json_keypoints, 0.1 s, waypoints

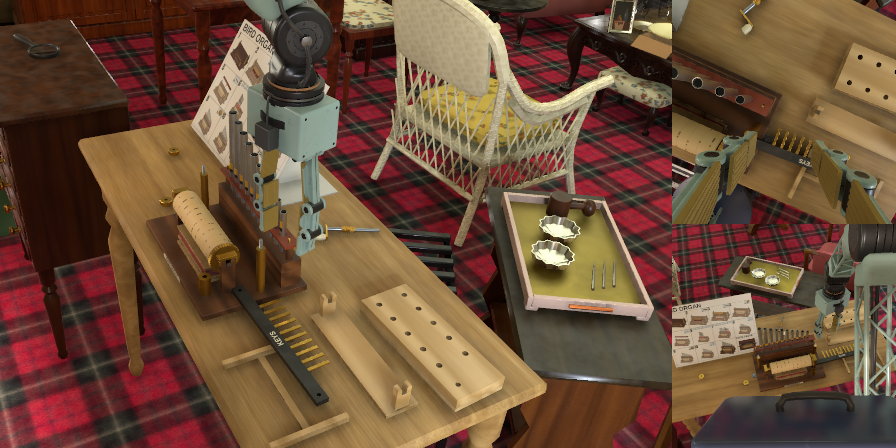R 750 -154 962, -1 0 -100, 28 -96 -1, 76. Camera 295 -1013 1648, 44 69 -57, 86 -50 7
{"arm": {"points": [750.7, -154.8, 1081.9, 736.4, -108.4, 962.2, 762.9, -200.3, 961.6]}}

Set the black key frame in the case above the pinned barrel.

{"arm": {"points": [747.6, -174.9, 1067.8, 746.7, -126.3, 948.2, 746.8, -222.0, 947.5]}}
